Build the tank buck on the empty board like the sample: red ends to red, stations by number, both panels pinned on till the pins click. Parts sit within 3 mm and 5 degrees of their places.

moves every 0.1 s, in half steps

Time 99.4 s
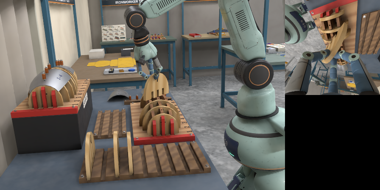C516 R506562550523594524427500569006t500485644i505507641m495507642e573473536

R496500634502550501500
R497502634503550499500
R497500636503552499500
R496500632502550501500
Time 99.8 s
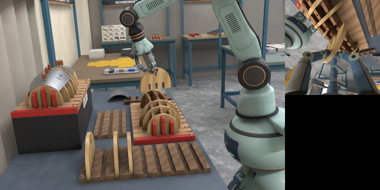C516 R505561578531594513458501591006t500485644i505507641m495507642e565476544

R496502634502550501500
R497508615503542499500
R498514593503534499500
R498522554502520501500
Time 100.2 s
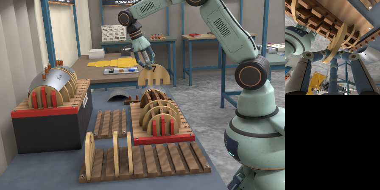C516 R505562604534594503491501600006t500485644i505507641m495507642e556484558

R500528520502508501500
R501518503
hold
hold
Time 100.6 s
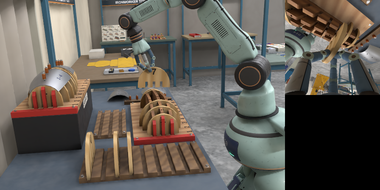C516 R505566606533594502494500600006t500485644i505507641m495507642e555485560

hold
hold
R497510501500498496500
R497520503501498494500
R494524504500498496500
